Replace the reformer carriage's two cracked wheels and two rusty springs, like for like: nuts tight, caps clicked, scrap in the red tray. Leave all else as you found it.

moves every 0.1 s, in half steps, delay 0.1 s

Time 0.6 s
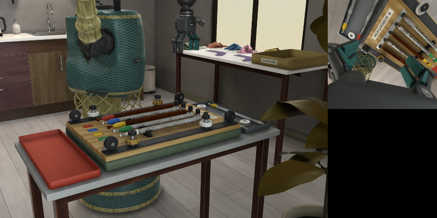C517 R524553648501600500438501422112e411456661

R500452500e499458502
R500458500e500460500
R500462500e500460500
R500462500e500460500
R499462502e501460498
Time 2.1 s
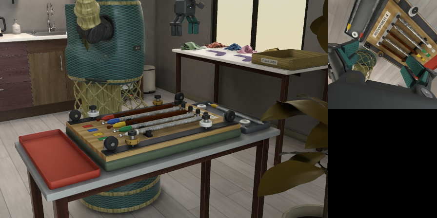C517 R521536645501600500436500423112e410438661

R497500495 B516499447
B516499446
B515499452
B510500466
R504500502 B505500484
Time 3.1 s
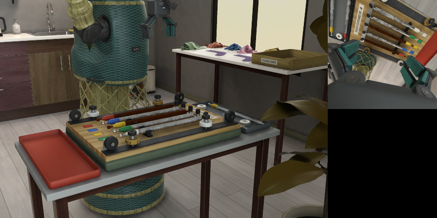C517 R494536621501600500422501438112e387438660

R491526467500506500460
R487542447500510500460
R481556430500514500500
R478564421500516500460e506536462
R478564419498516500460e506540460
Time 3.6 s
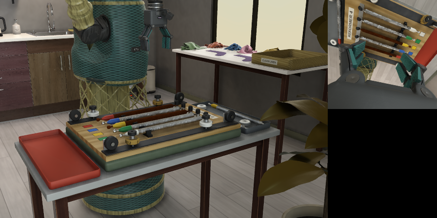C517 R491546608501600501417501445078e389442655

R476562419498516500477
R478562419498516500500
R478564419500516500500
R478566419500516500500
R478564419498516500500e514548461
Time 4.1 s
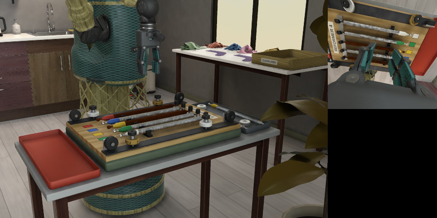C517 R484564585500600501409501458046e392453644

R478564417498516500500e514550461
R478564417498516500500e518552464
R478564419498516500500e519552466
R478564419498516500500e519556466
R478562419498516500500e519560466
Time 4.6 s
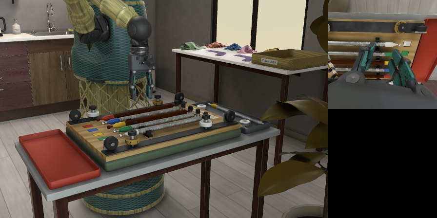C517 R478583562500600501404501473046e397468634

R480562422498516500500e521562466
R481558428498516500500e521560470
R485544444498512500500e518548478
R492528463498508500500e511534487
R498510482
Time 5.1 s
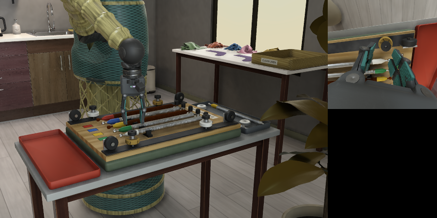C517 R472598543500600501401500486046e403484625

hold
hold
hold
hold
hold
hold
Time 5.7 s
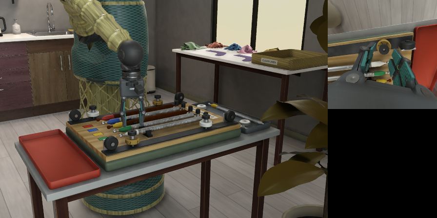C517 R472599542500600500401500487046e403486624

hold
R502496502
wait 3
R496510496
R493520493
R495528493
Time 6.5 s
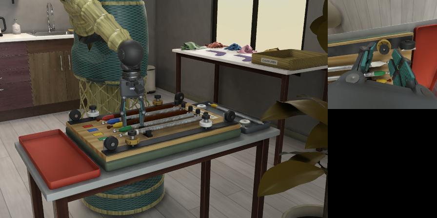C517 R472599542500600500401500487046e403487624

R498532498
R500530502498502502500
R500522502
R502510502500500500500
hold
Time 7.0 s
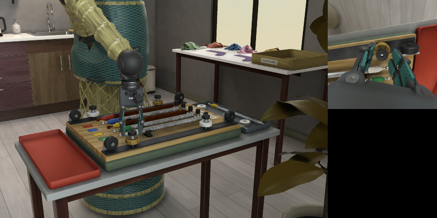C517 R471607541499600500401499488046e405490623

hold
R500498500500500500460
R500498500500500500460
R502500502500500500460
R502500502500500500468
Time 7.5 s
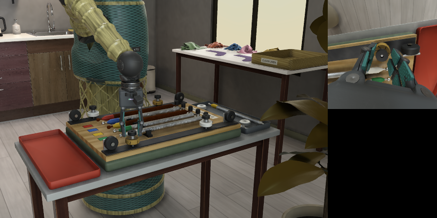C517 R471607541500600500401500487032e405491623

hold
hold
R500500502500456500500
R500500502500414500500e467520491
R500500502500398500500
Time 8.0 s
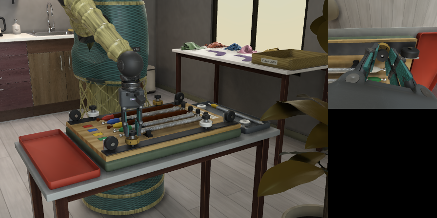C517 R471607541500600500406500466028e404491622

R500500502502396500500
R500500502502398500500e473526491
R500500502502398500500
R500500502502398500500
R500500502502398500500e479524492
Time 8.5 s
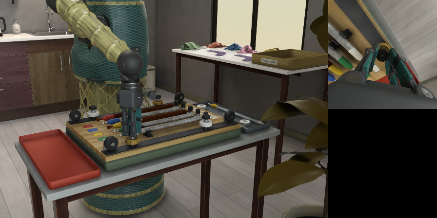C517 R471607541500600499474499403028e396498620

R500500502502398500500
R500500502502398502500e483526492
R500500502502398502500
R500500502502398502500
R502500502502400502500e490522495
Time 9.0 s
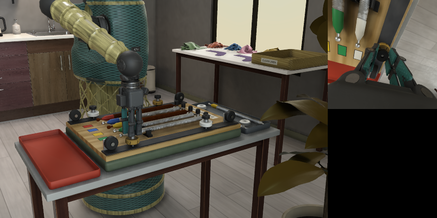C517 R471607541501600499565499424028e390503618

R502500502502398502500
R500500502502398502500
R500500502502398502500e494518495
R502500502502400504500
R502500502502408504500e496518498
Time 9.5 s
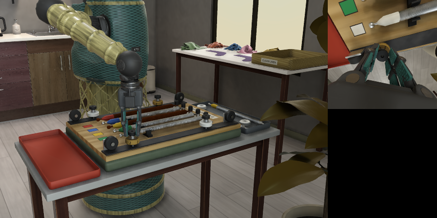C517 R471607541501600500599499510028e387508617

R502500502500442504500
R502500502500480502500
hold
hold
R500498500500500500500
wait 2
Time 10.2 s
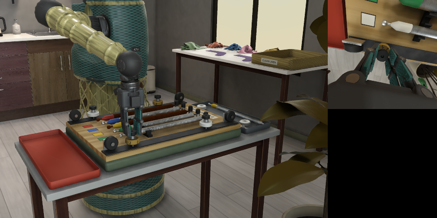C517 R471607541501600500589499545028e385511617

hold
R502498502500500500514
hold
hold
hold
R500500500500504502500
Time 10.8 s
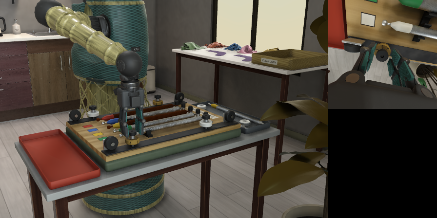C517 R471607541501600500589499545043e385511617

R500500500500536502500e520476504
R502500502500576502500
R502496502498598502500
R500498502498602502500
R498500500500602500500
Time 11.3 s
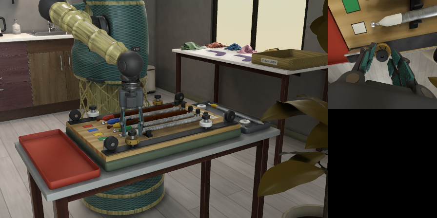C517 R471607541500600500600500498043e390505618

R500498500500602500500e514482505
R502498502498604500500
R500498502498606500500
R500498500500608500500e520480506
R500498502500608502500
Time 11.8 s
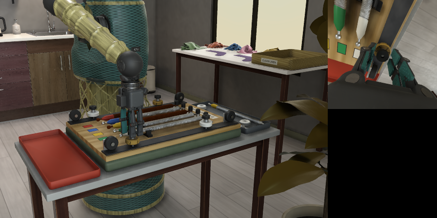C517 R471607541500600500553500415043e394499619

R500500502500606502500
R502498500498606500500e525478508
R500498502498606500500
R500498502500608500500
R502498500500608500500e533478509
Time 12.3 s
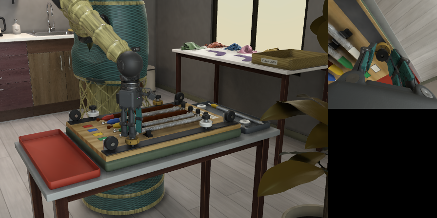C517 R471607541500600500455500411043e402493621

R502498500498606502500
R498498502500608502500
R500498502500608500500e535482513
R502498500498608500500
R500498502498608500500
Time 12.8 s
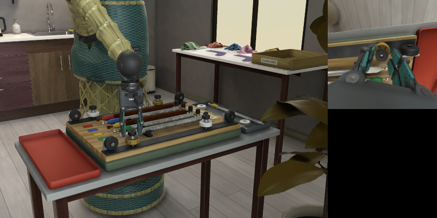C517 R471607541500600500400500493043e412487625

R502498502500606500500e543482516
R500498502500606502500
R498500500500606502500e545488516
R500500500498608500500
R500498502498608500500
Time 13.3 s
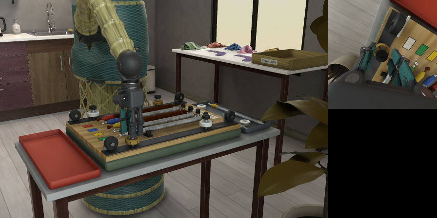C517 R471607541500600500442500582043e424483629

R502496502500606502500e550494519
R502498500500608502500
R500500500498608500500
R500500502498582500500
R500498502500538500500
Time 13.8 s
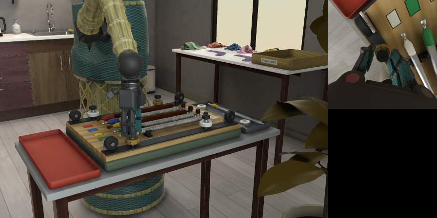C517 R471607541500600500541500591043e438481634

R500498500500508500500
hold
hold
R502498502500500500460
R500498502500500500460
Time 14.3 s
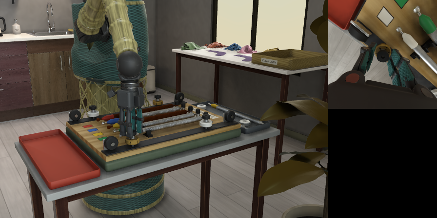C517 R471607541500600500556500583043e440481635

R500500502500500500460
R498500500500500502471
hold
hold
R498500500500474500500
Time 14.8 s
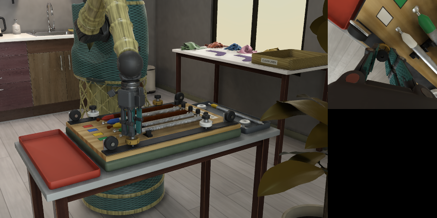C517 R471607541500600500556500583029e441481635

R498500500500432500500e461498486
R498500500500402500500
R498500500500392500500
R500500500500394500500
R500500502502394500500e446510479
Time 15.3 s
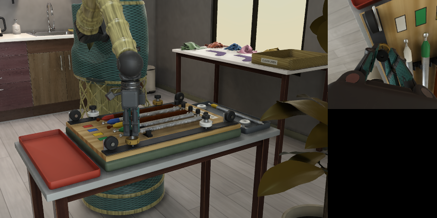C517 R471607541500600500494500600029e432481632

R500500502502392500500
R500500502502392500500
R500500502502392500500
R500500502502392500500e450522481
R500500502502392502500
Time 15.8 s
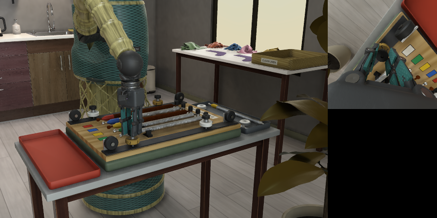C517 R471607541500600499411501546029e418484627

R500500504502392502500
R500500504502394502500e460526482
R498500504502394502500
R498500504502392502500
R498500502502392502500
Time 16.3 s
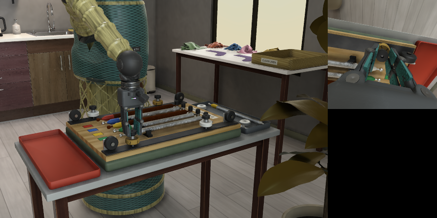C517 R471607541501600499414500448029e406489623

R500500502502394502500e473528489
R498500502502392502500
R498500502502392502500
R498500502500392502500e477526490
R498500502500392502500
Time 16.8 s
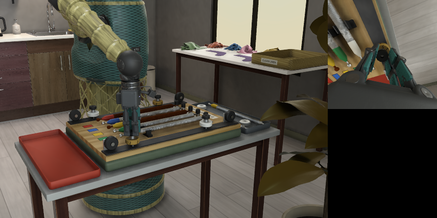C517 R471607541501600500500500400029e398496620

R498500500502392502500
R498500500500394502500e481524492
R498500500500396502500
R498500500500398502500
R498500500500398502500e486522495
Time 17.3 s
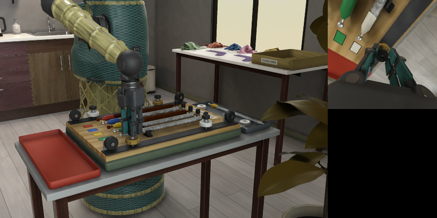C517 R471607541500600500586500448029e391502618

R500500500500396502500
R500500500500398502500
R500500498500412502500
R500500498500450502500
R500500498500484502500
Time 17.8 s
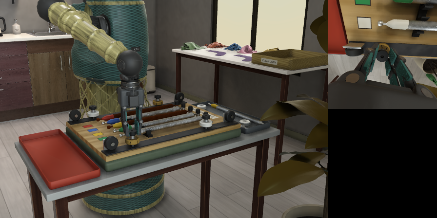C517 R471607541500600500593500538029e388507617

hold
hold
R500500500500500500500
hold
hold
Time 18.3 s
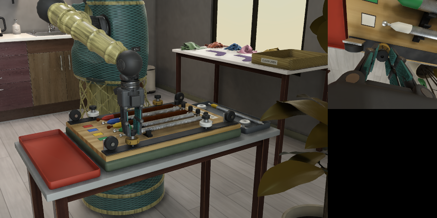C517 R471607541501600500589499545029e387507617

hold
R500498500500500500500
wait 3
R500498500500502500513
hold
hold
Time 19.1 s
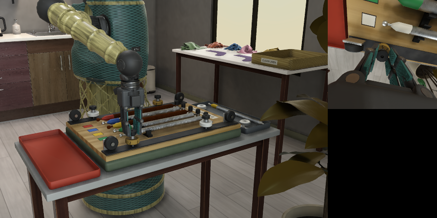C517 R471607541501600500589499546031e387507617

R502500502
R502500502500504500500
R502500502500534502500e520476506
R502500502500572502500
R504498500498592502500
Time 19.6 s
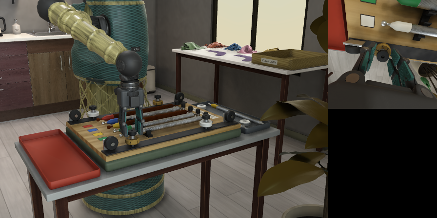C517 R471607541500600500594500535042e389505618

R500498500498602500500
R500498500500606500500
R500498502500606500500
R502498502498606502500
R500498502498608502500e524480506
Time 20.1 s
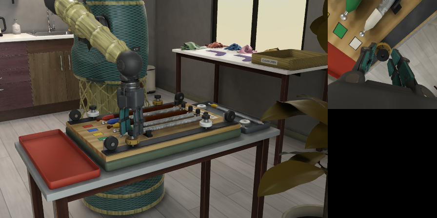C517 R471607541500600500582500443042e396498620

R502498500498608500500
R498500502500606500500
R500498502500606500500
R502496502498608500500
R502498502498606500500e533478511
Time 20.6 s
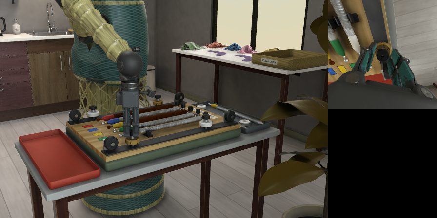C517 R471607541500600500494500400042e403491622

R500500500500608500500
R500498500500608500500
R500498500500608502500
R500498502500606502500e541482516
R502498502498606500500
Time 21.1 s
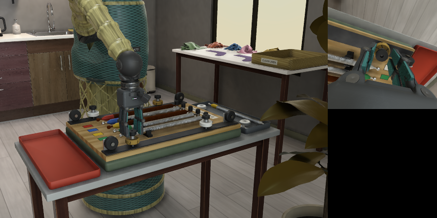C517 R471607541500600500411500454042e415486626

R500498500498608500500
R500498502500608500500
R502498502500608500500e547490517
R500498502500606502500
R500500500500606502500
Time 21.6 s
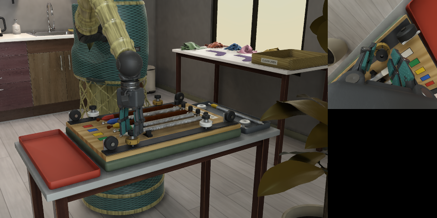C517 R471607541500600500415500553042e427482630

R500500500498606502500
R500498502498606500500e547498517
R500498502498608500500
R500500500500608500500
R502500500500608500500
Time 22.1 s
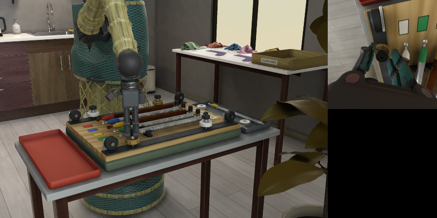C517 R471607541500600500500500600042e441481636

R502498500498582502500
R500498502498538502500e516502506
R500498502500508500500
hold
hold
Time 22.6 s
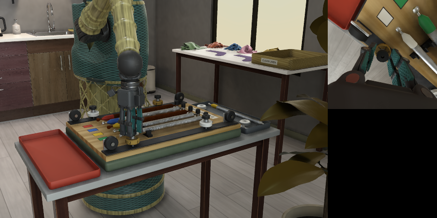C517 R471607541500600500556500583042e449482639

hold
R500498502500500500460
R498500502500500500460
R500500500500500500464
hold
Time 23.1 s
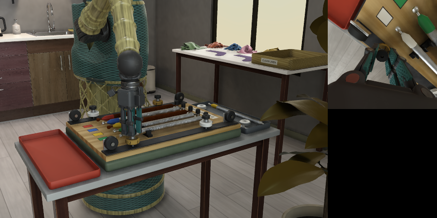C517 R471607541500600500555500583029e449482639

R498500500500492500500
R498500500500454500500
R498500500500414500500
R498500500500396500500
R500500500502392500500
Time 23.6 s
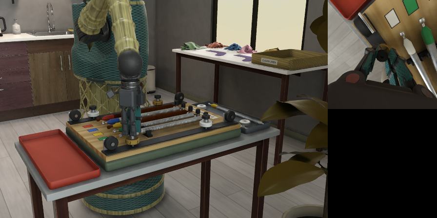C517 R471607541500600500525500597029e444481637

R500500500502392500500
R500502502502392500500
R500502502502392500500e442506478
R500502502502392500500
R498502502502392500500
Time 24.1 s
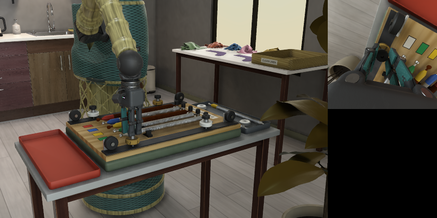C517 R471607541500600499430501571029e430481632

R500502504502394500500
R500502504502394502500
R498502504504392502500e452520481
R498502504504392502500
R498502504502392502500
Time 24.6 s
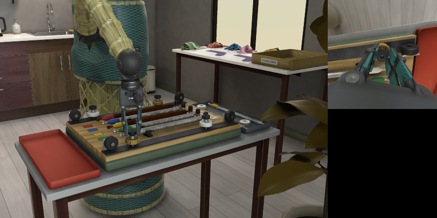C517 R471606540501600499403500477029e417484627

R498502504502392502500
R498502504502392502500e459526484
R498502504502394502500
R496502502502394502500
R498502502502392502500
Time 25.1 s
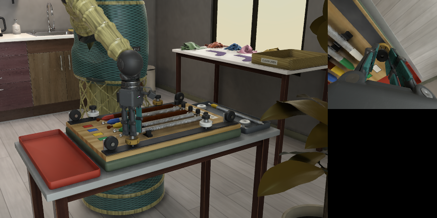C517 R472606541500600500470500405029e405490623

R498502502500392502500e467528489
R496502502502392500500
R496502500502394500500
R496502500502394502500
R498502500502394502500
